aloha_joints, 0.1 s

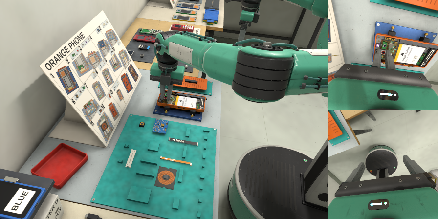R joints 91 36 -79 124 97 -99 88, 439 -105 959, 0 0 -100, 0 -100 0, 110. L joints 102 43 -113 91 98 -74 -36, 643 267 845, 0 0 -100, -99 -15 0, 12. Torso joints 537. Base. Camera 423 982 1406, 23 -73 -64, -94 -34 6
[1.772, 0.744, -1.975, 1.584, 1.718, -1.300, -0.627, 0.11, 1.597, 0.629, -1.386, 2.159, 1.698, -1.727, 1.542, 1.00, 0.537, 0.000, 0.000, 0.000]

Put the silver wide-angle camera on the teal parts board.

[1.776, 0.745, -1.973, 1.585, 1.719, -1.304, -0.628, 0.00, 1.597, 0.629, -1.386, 2.159, 1.698, -1.727, 1.542, 1.00, 0.537, 0.000, 0.000, 0.000]
